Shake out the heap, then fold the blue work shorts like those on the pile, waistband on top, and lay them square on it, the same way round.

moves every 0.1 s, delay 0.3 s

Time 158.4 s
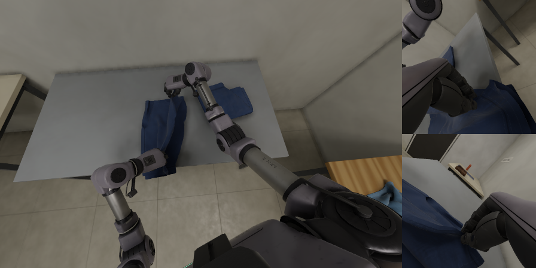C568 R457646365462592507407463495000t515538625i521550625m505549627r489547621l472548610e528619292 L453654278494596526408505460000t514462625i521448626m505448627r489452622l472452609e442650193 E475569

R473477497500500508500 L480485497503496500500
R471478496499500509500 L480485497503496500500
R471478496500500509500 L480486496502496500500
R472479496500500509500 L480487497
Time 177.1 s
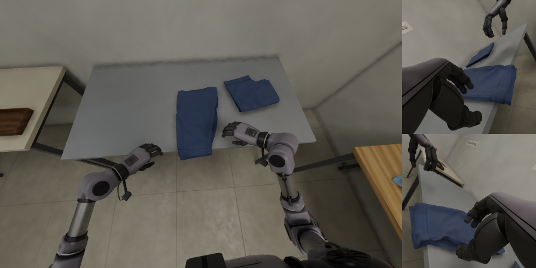C566 R534644309464591522423458548044t515517625i523577625m505577625r487577622l466577609e592647219 L450649288528591531439542433044t515483624i523423625m505423625r487423622l466423609e397634185 E492566

hold
R499503497501501502500 L502504498502500499500t500502500i500499500m500499500r500499500l500499500
R499507493503501504500t500496500i500504500m500504500r500504500l499503500 L504508496504499497500t500505500i500495500m500495500r500496500l499496500
R498512487504502505500t500493500i501507500m500507500r499507500l499506500 L506513492505499495500t500508500i501492500m500492500r499493500l499493500
R497516484505503507500t500490500i501510500m500510500r499510500l498510500 L509517491507499494500t500510500i501490500m500490500r499490500l498490500
R495520484506504509500t500489500i501511500m500511500r499511500 L510520492508498493500t500511500i501489500m500489500r499489500l498491499
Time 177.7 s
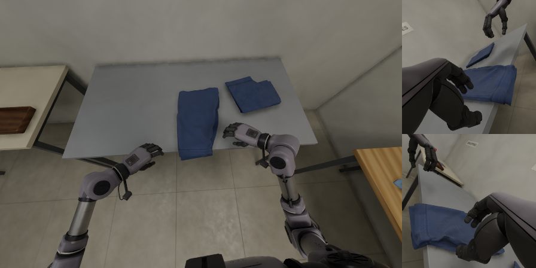C566 R534644308462590524425456548044t515517625i523577625m505577625r487577622l466577609e593646215 L451650287529590533440544434045t515483624i523423625m505423625r486422622l465422609e399635182 E492566

R494523483507504510500t500488500i501511500m500511500r499511500l498507499 L512522492509498492500t500511500i501490500m500490500r499490500l498492498
R493525483507504510500 L512524493510498492500l499495498
R492526485507505510500 L512525495510497492500
R490528487507505510500l500501500 L513526498510497492500
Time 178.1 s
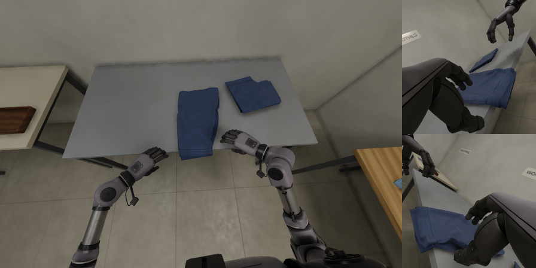C566 R532652301454583533432443547067t515506625i524589625m505588625r485589622l463588609e592645198 L455657284537582543446557438069t515495624i524411625m505411625r485411622l463411609e413640172 E492566

R489530487508504509500l500501500 L515527500510497492500r500499500
R488534487508504509500l500502500 L516529501510497493500
R487537488508505509500l500502499 L516530502510496493500
R485533490508505509500 L516525503509496494500
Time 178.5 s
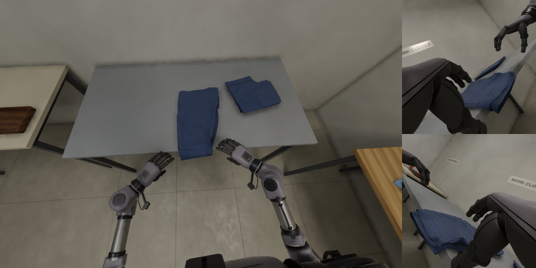C566 R528663295445571545445429545080t515499625i525594625m505594625r485594622l463591608e586643185 L461667283545570556457572446080t515501624i525406625m505406625r485406622l463409608e435646167 E492566

R483526493507504508500 L516517505508497495500
R482515502505503506500 L515509513504498497500
R481505512 L514504522
R481501522 L512501530500500500500
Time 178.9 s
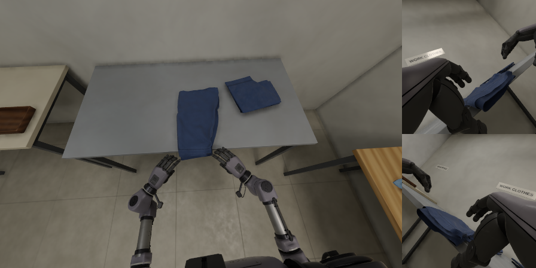C566 R522677291441557557459418539080t515499625i525594625m505594625r485594622l463590609e581644182 L468678284548555568468583455080t515501624i525406625m505406625r485406622l463409608e452648171 E492566

R482500528 L510500534
R486500527 L508500529
R490500521 L506500521
R495500509 L503500510
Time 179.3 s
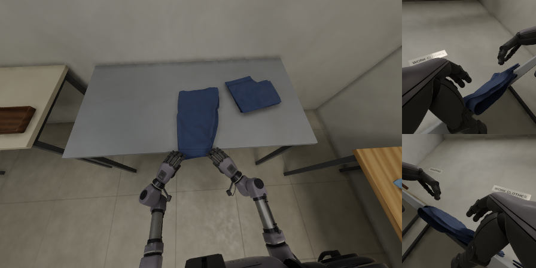C566 R514680297440553560463415537080t515499625i525594625m505594625r485594622l463590609e570648188 L474680295548553570470585457080t515501624i525406625m505406625r485406622l463409608e457651182 E492566

hold
R500500499
hold
hold
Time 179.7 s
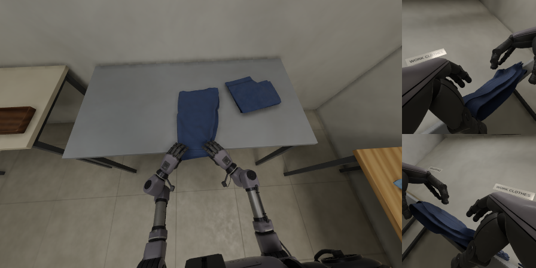C566 R510680304440553560462415537080t515499625i525594625m505594625r485594622l463590609e565650193 L476680302548553570470585457080t515501624i525406625m505406625r485406622l463409608e458652187 E492566

hold
R499501503 L500500503
R498501505 L501500506
R497500507 L502500508
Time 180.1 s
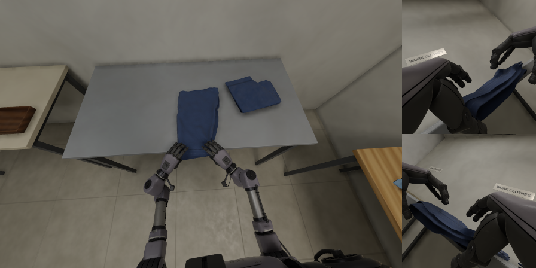C566 R510680304440553560462415537080t515499625i525594625m505594625r485594622l463590609e565650193 L476680302548553570470585456080t515501624i525406625m505406625r485406622l463409608e458652187 E492566

R497499507 L502500507
L501500504
R500500501
hold
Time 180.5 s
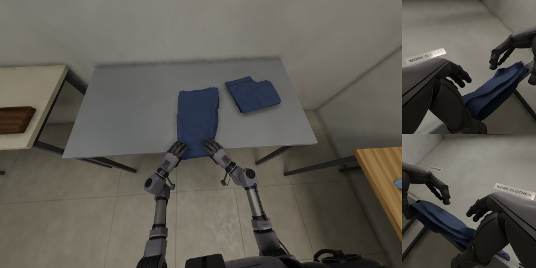C566 R509680307440553560462415537080t515499625i525594625m505594625r485594622l463590609e564651195 L477680305548553570470585456080t515501624i525406625m505406625r485406622l463409608e458652190 E492566

hold
Rt500501500i500498500m500498500r500498500l500499500 L500499499t500497500i500503500m500502500r500501500l501503501
R501499498t500504500i499494500m500495500r500495500l501495501 L500499498t500493500i499507500m500506500r500505500l501506501
Rt500508500i499491500m500491500r501492500l502493500 L500499498t500490500i499510500m500509500r501508500l502508501
